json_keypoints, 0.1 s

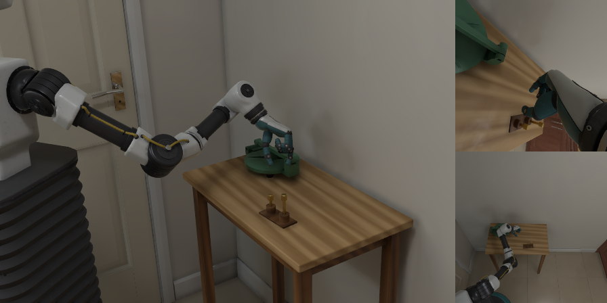R 409 -661 113, -39 -18 -90, 53 -85 -6, 22, tips 15 21 125, 15 73 126, 6 43 74, -10 40 66, -22 39 59. Base. Camera -1026 -1244 810, 82 43 -39, 44 -90 -6
{"arm": {"points": [456.2, -639.1, 221.4, 398.3, -643.6, 114.4, 420.5, -678.9, 112.0], "thumb": [14.8, 21.2, 125.0], "index": [15.1, 72.9, 125.8], "middle": [5.9, 43.1, 74.2], "ring": [-10.1, 40.0, 66.1], "little": [-21.6, 38.9, 59.3]}, "base": [0.0, 0.0, 0.000]}

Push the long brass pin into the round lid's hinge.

{"arm": {"points": [422.0, -661.8, 216.4, 353.4, -670.4, 116.8, 368.5, -701.8, 115.2], "thumb": [15.2, 24.2, 124.4], "index": [15.5, 68.1, 124.8], "middle": [5.8, 43.3, 74.3], "ring": [-10.2, 40.1, 65.4], "little": [-21.6, 39.0, 59.5]}, "base": [0.1, 0.1, 0.000]}
